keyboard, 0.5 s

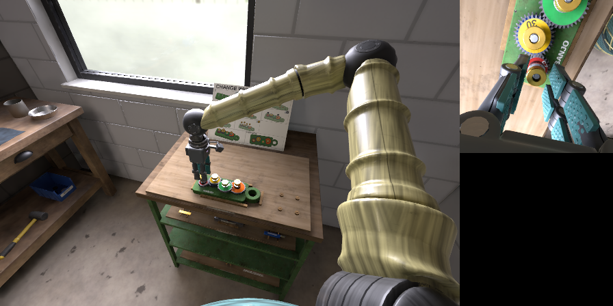R -108 574 565, 0 100 0, -23 0 -97, 29. Base. Head -29 40. Camera 675, 0 64 77, 100 0 0

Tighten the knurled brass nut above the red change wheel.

> f9 q2
